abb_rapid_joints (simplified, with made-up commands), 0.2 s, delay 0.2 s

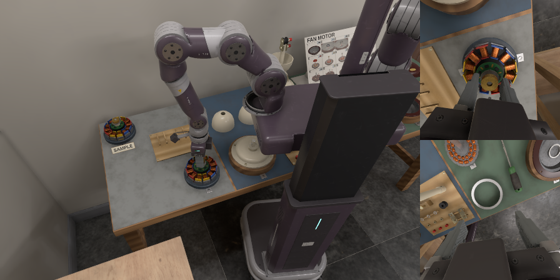R joints 40 -5 43 125 0 18 -40, 232 -333 247, 0 0 -100, 0 -100 0, 94. L joints 94 42 30 126 0 -18 166, 47 407 98, 0 0 -100, -98 18 0, 41. Torso joints 815. Base. Camera -665 403 967, 68 -3 -73, -8 -100 -3
T_ROB_R: MoveAbsJ [40.0,-5.0,42.9,124.6,0.0,17.6,-40.0], v10, fine, tool0;
T_ROB_R: g_MoveTo 94.0;
T_ROB_L: MoveAbsJ [93.6,42.2,29.9,126.0,-0.2,-18.0,166.1], v10, fine, tool0;
T_ROB_L: g_MoveTo 41.4;
Set_torso [815.1];
Set_base [0.0,0.0,0.0];

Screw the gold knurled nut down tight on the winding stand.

T_ROB_R: MoveAbsJ [40.0,-5.1,42.9,124.7,0.0,17.6,-40.1], v10, fine, tool0;
T_ROB_L: MoveAbsJ [93.8,42.2,29.7,126.1,-0.3,-18.1,166.0], v10, fine, tool0;
T_ROB_L: g_MoveTo 28.1;
